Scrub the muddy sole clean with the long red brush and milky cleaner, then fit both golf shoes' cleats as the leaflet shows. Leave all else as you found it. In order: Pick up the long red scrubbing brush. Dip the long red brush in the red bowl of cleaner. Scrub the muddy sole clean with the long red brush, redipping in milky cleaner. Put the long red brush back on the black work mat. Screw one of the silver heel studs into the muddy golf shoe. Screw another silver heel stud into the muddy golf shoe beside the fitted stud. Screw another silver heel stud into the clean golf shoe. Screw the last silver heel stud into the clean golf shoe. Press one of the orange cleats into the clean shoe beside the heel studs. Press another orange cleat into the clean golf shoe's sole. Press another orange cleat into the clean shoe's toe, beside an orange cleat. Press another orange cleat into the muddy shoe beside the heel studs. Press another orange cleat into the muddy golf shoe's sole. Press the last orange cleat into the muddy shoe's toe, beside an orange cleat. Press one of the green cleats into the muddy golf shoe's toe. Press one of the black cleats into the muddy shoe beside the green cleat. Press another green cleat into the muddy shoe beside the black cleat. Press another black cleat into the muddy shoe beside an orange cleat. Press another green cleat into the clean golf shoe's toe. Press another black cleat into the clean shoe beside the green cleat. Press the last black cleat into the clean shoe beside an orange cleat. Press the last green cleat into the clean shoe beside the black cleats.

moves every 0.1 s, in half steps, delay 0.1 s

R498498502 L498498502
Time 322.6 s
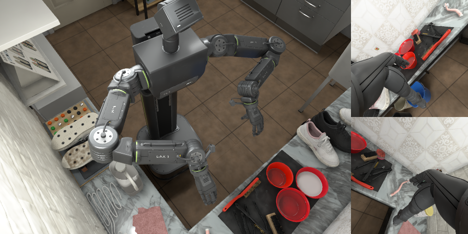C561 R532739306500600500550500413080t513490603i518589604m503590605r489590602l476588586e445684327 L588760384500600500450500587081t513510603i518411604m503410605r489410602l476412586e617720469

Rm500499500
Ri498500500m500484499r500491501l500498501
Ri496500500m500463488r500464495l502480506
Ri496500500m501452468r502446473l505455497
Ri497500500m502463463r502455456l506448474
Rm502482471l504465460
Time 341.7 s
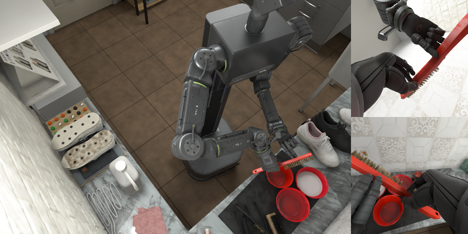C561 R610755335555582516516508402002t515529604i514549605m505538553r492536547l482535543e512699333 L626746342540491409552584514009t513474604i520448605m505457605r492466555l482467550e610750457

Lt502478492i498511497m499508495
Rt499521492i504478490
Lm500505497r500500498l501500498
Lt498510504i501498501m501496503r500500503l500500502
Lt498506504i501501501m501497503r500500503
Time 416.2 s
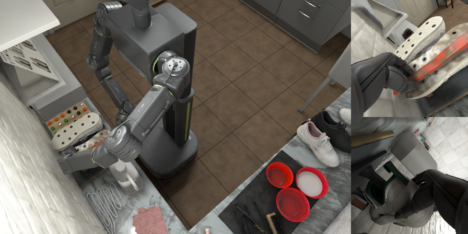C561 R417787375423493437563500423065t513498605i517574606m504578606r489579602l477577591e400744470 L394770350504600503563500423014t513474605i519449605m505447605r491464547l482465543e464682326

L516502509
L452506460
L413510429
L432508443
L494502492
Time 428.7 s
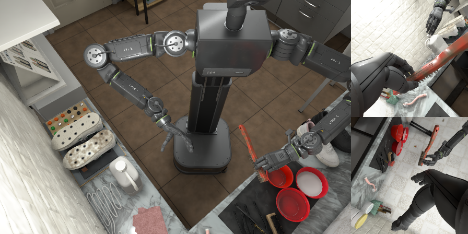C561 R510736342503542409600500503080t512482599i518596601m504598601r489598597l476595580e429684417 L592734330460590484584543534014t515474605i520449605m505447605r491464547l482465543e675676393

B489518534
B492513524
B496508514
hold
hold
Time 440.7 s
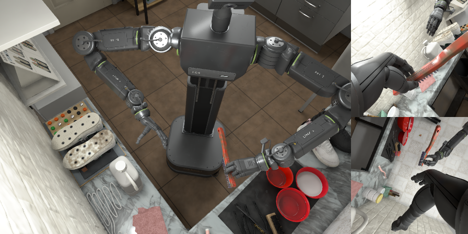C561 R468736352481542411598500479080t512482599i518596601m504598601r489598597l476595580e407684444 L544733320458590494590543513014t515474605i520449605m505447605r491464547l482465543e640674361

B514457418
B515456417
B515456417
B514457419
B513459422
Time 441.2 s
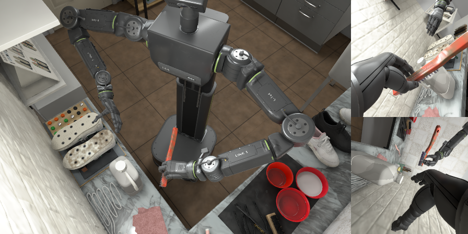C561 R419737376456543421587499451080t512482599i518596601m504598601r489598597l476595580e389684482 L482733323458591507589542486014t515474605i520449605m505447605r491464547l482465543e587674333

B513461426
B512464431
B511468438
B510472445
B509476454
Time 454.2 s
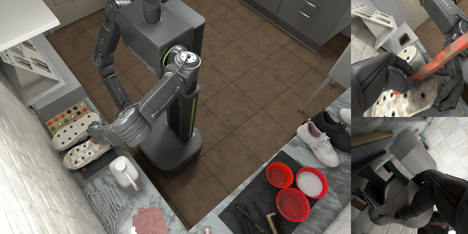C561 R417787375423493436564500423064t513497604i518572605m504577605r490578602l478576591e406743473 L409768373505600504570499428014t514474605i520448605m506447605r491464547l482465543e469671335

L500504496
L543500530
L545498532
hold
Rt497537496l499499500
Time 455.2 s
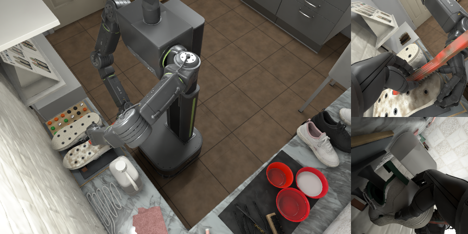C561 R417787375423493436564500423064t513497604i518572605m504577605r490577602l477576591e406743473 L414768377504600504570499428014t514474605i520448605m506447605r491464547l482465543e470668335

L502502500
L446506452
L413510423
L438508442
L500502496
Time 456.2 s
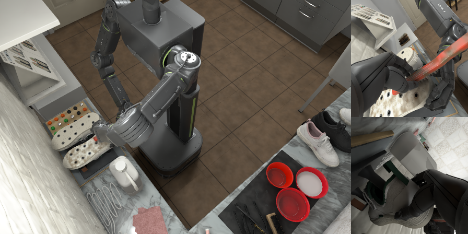C561 R417787375423493436564500423064t513497604i518572605m504577606r490577602l478576591e406743473 L418768378504600504570500429014t515474605i520448605m506447605r491464547l482465543e471667334

L413510423
L438508444
L500502496t499476491m499510496
L558498544
L595494574
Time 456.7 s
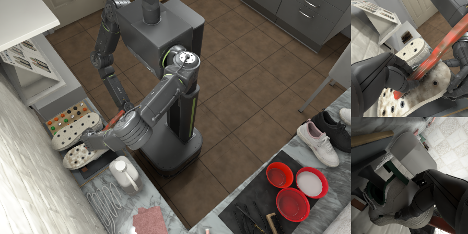C561 R417787375423493436564500423064t513497604i518572605m504577606r490577602l477576591e406743473 L411768371504600504570500429013t517474605i518448605m505448605r491464547l482465543e471671334

L570496553
L510502504t499476490
L448508452
L411510423
L436508444t498477490
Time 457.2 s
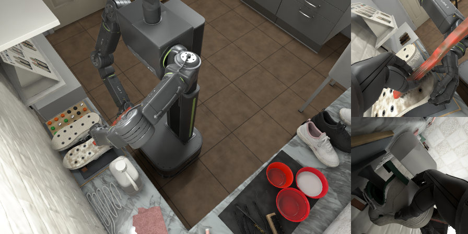C561 R417787375423493436564500423064t513497604i518572605m504577606r490577602l478576591e406743473 L411768371504600504570500429013t516473605i518448605m505448605r491464547l482465543e471670334

L498502498
L560498546
Rt496537497l501499500 L595494574
L572496553
L508500504
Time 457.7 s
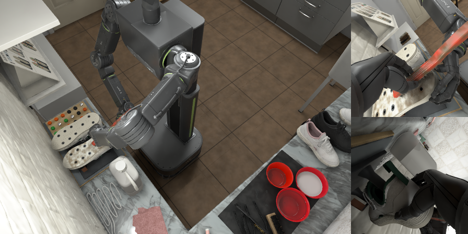C561 R417787375423493436564500423065t513497604i518572605m504577606r490577602l478576591e406743473 L419768377504600504570500429013t515474604i518448605m505448605r491464547l482465543e472667333

L448506452t499476491i500513496m500510495
L411510423
L438508444
L500502496
L560498546
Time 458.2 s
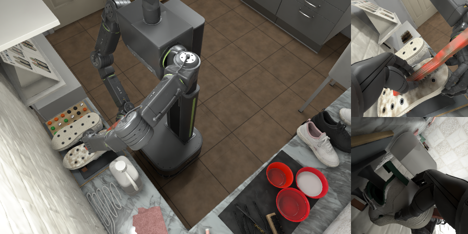C561 R417787375423493436564500423065t513497604i518572605m504576606r490577602l479575591e406743473 L409769368505600504570500429014t514474605i520449606m505448605r491464547l482465543e471672334

L593494573
Ri499483499l499499501 L570496553
L508502502
L448508452
L413510423
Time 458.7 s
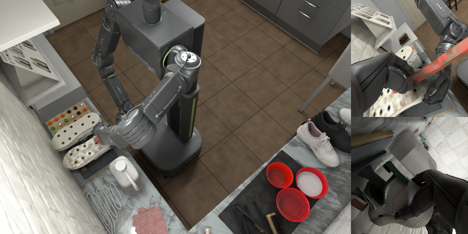C561 R417787375423493436564500423064t513497604i518572606m504577606r490578602l478575591e406743473 L416768373504600504570500429014t512474605i520449605m505447605r491464547l482465543e473668333

L438508442t503475491i498511496
L500502494
L560498546
L593494575
Rt499536497i499482498m500491499l499498501 L570496555
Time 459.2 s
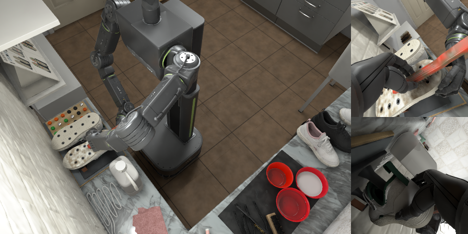C561 R417787375423493436564500423065t512497604i518572606m504577606r490578602l478576591e406743473 L416768372504600504570500429014t512474605i520449605m505447605r491464547l482465543e473668333

L508502504t504475490
L448508452
L413510423
hold
L498502494
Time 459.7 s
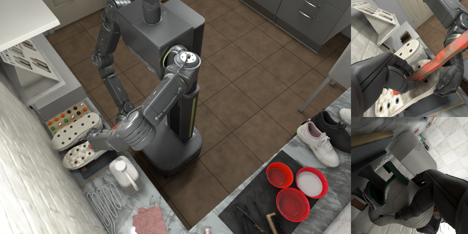C561 R417787375423493436564500423064t512497604i518572606m504577606r490578602l477576592e406743473 L410769366505600504570500429014t514474605i520449606m505447605r491464547l482465543e472672333

L560498546
L595494574
L572496553
L508502502t504476490i498513495
L446508452
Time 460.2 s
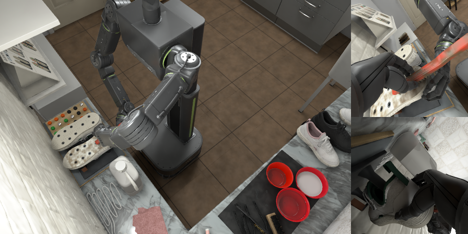C561 R417787375423493436564500423064t512497604i518572606m504577606r490578602l477575592e406743473 L420768374504600504570500429014t514474605i520449606m505447605r491464547l482465543e475667332

Rr500494501l501499500 L411510423
L436508444
L498502496
L558498546t500476491i497514495
L593494575
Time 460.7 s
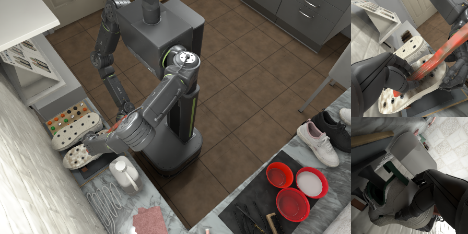C561 R417787375423493436564500423064t513497604i518572606m504577605r490577603l478576591e406743473 L413769367504600504570500429013t516474605i520448606m505448605r491464547l482465543e473670333

L570496555
L508502504
L448508452
L413510423
hold
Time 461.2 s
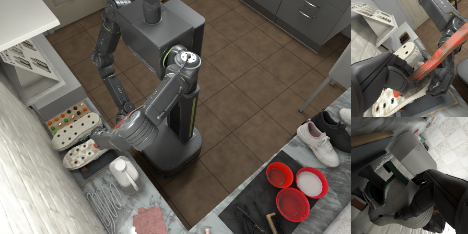C561 R417787375423493436564500423064t513497604i518572606m504576605r490577603l478575591e406743473 L414769367505600504570500429013t516474605i519448606m505448605r491464547l482465543e473670333

L498502494
L558498546
L595496574
L570496555
L508502504
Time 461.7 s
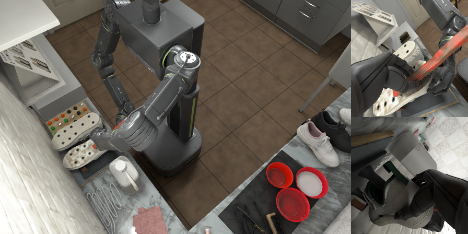C561 R417787375423493436564500423064t513497604i518572606m504577605r490577603l478575592e406743473 L421768372504600504570500429013t515474605i519448606m505448605r491464547l482465543e475667332

L465504469
L461506467
Lt500476491m500509497
Ri500483498r500496500l499499501
hold
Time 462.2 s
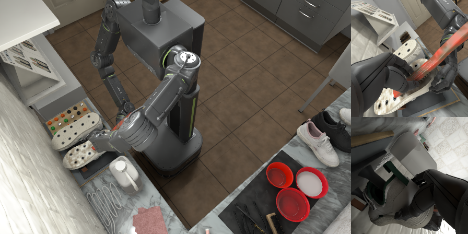C561 R417787375423493436564500423064t513497604i518572606m504577605r490577603l478575592e406743473 L416768368504600504570500429013t516474605i519448606m506448605r491464547l482465543e474669332

hold
Rt498519501i500491500m500496500r500497500 L500474500
Rt501500500i499500500m500499500r500499500l501499500 L500446498
Rt501499500i500501500m500501500r500501500l501500500 L502418488502496506500
Rt500499500i500502500m500502500r500502500 L505410476506492512500
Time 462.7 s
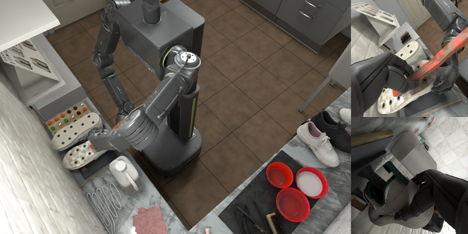C561 R417787375423493436564500423068t514495604i518573606m504577605r489578602l478575592e406743473 L416762367504600504571500429014t515474605i519448606m506448605r491464547l482465543e476663332

Rt499499500i500502500m500503500r500503500l500503499 L511414462511484520500
Rt499498500i500503500m500503500r500503500l500504499 L514424451515480525500
Rt499493498i500509500m500509500r500506500l499512494 L518432445517476529500
R506500504t499486494i500517496m500514497r500512498l499516491 L520436441519474531500
R525502521t499485492i500519494m500516495r500514496l499516490 L520438441519474531500
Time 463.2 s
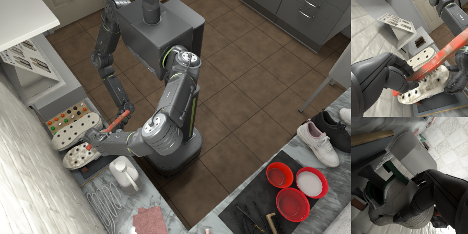C561 R417787375423493436564500423080t513488602i518583605m504587605r489586602l477586587e406743473 L418745358485598513578520441014t515474605i519448606m506448605r491464547l482465543e498662325

R548504540t500491495r500512496 L520438443517474531500
R572506563t500499499r500507497l499504497 L518444451515478527500
R583500577t502502501e528512541 L516454459513482524500
R565474582502500498500e502500556 L511470474509488516500
R533440581506498494500e473482571
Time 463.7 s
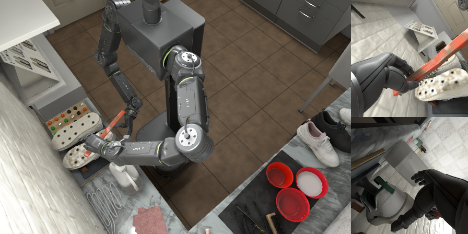C561 R430787386423494436564500423080t514481599i518597600m504598601r489598598l476595580e410745480 L421734347464591520580541456014t515474605i519448606m506448605r491464547l482465543e519669323

R493412574508498490500t499500500e443462584
R467394567508496488500t498500500
R450386560508496488500
R442386556510496488500
R430392553512496488500
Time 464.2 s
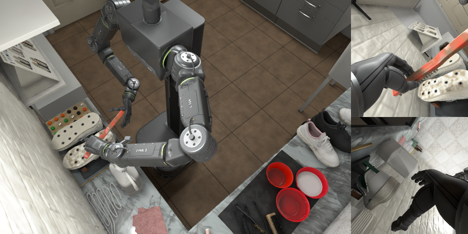C561 R425767400425506434566500425080t513481599i518597600m504598601r489598598l476595580e396734498 L420734347463591520580542458014t515474605i519448606m506448605r491464547l482465543e520670323

R418400549511496486500
R402410544513498483500
R391422538515500481500
R385430534515500481500
R383434534517500479500
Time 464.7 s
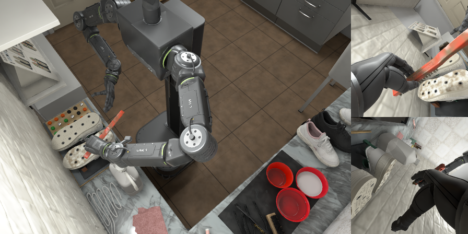C561 R404749409428523434567500426080t513481599i518597600m504598601r489598598l476595580e383711514 L420734347463591520580542457014t515474605i519448606m506448605r491464547l482465543e520670323

R381436534517500479500
R383438532517502481500
R395446530515502483500
R413454523511502486500
R445470516
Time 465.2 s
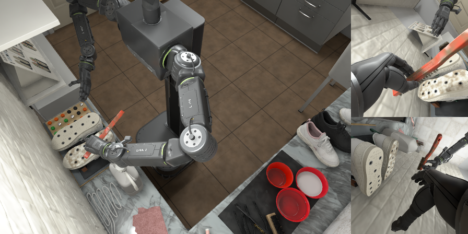C561 R381738416432540438567500426080t513481599i518597600m504598601r489598598l476595580e382687526 L420734347463591520580542457014t515474605i519448606m506448605r491464547l482465543e520670323

R472484509
hold
R500498502500500500500
hold
hold
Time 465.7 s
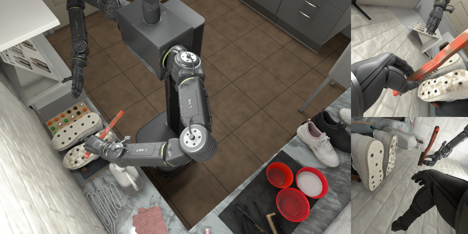C561 R378736417433542439567499426080t513481599i518597600m504598601r489598598l476595580e383684527 L420734347463591520580542457014t515474605i519448606m506448605r491464547l482465543e520670323

hold
B500501502
B498505509
B496512519
B495518530
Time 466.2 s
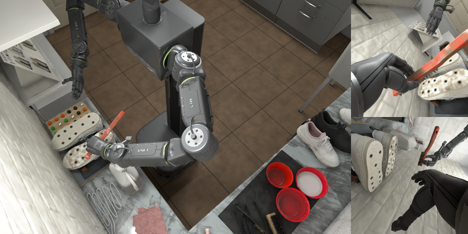C561 R380737413435542437569499428080t513481599i518597600m504598601r489598598l476595580e383684523 L424734345463591518581542459014t515474605i519448606m506448605r491464547l482465543e525670323

B493524540
B490529550
B488534558
B487538565
B486542570
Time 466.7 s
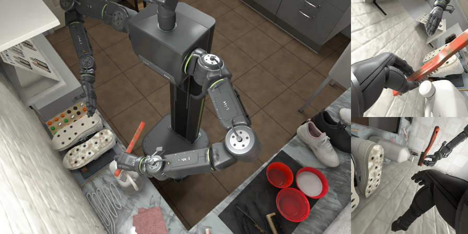C561 R404736385448542426581499442080t513481599i518597600m504598601r489598598l476595580e386684494 L461734326460591511587542476014t515474605i519448606m506448605r491464547l482465543e564670324

B484545576
B483547580
Li498513495m499510495 B483548582
B483548583
B482548582
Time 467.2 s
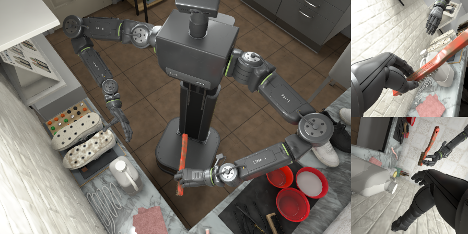C561 R450736353471542414595500468080t513481599i518597600m504598601r489598598l476595580e401684452 L522734312458591499591542502014t515474605i519448606m506448605r491464547l482465543e620670340

B483547580
B484545577
B485542573
B486539567
R496498502500500500500 B488535560
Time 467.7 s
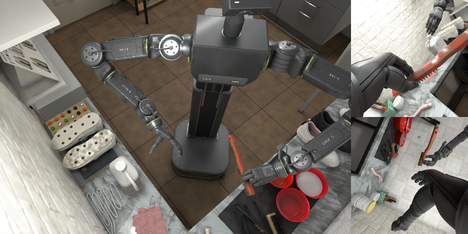C561 R501736336495542410600500495080t513481599i518597600m504598601r489598598l476595580e426684418 L580734316460591488587542526014t515474605i519448606m506448605r491464547l482465543e668670370

B490531552
R496500502 B492526543
B494520533
B496513523
B498507512
